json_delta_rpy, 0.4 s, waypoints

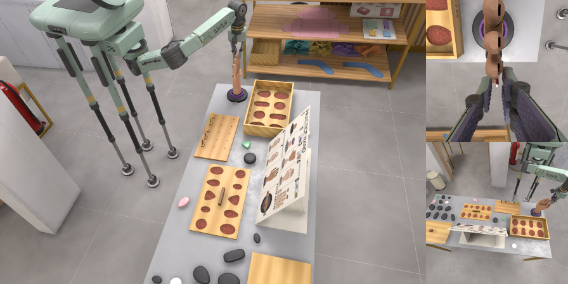R 701 214 217, -3 0 -100, -98 -21 3, 13. Base. Camera 1274 -1027 1125, -36 55 -75, 89 44 -10

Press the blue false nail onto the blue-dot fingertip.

{"arm": {"position": {"x": 0.1, "y": -7.2, "z": 67.3}, "rotation": {"roll": 0.0, "pitch": -0.1, "yaw": 0.0}}, "base": {"forward": 0.0, "left": -0.1, "turn_left": 0.0}}
